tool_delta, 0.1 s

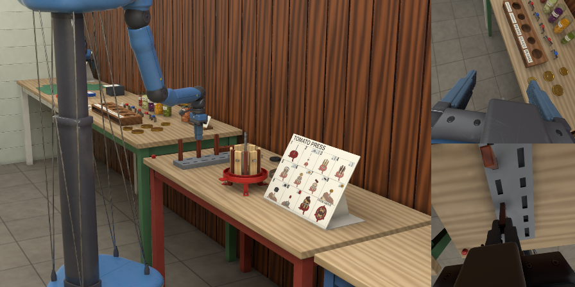R -89 782 3195, 0 100 0, 50 0 -87, 11. L -720 477 3564, -4 74 67, 100 0 6, 94. Base. Camera 1673, 0 25 97, 100 0 0

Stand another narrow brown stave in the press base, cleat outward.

R501500480500500500489 L500500500 B500500500
